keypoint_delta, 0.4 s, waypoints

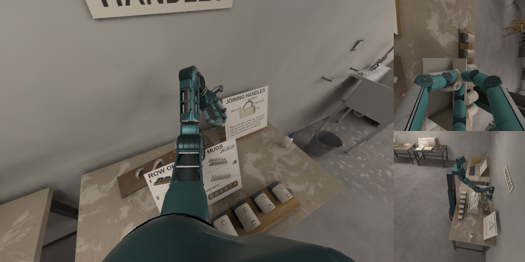R 110 449 464, 57 70 -44, -10 -47 -88, 8, tips 0 -13 152, 10 6 152, -10 6 152. Base. Head -24 48. Camera 766, 0 74 67, 100 0 0

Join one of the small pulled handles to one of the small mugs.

R651524451455521487451531500t500505498i491493494m507496496
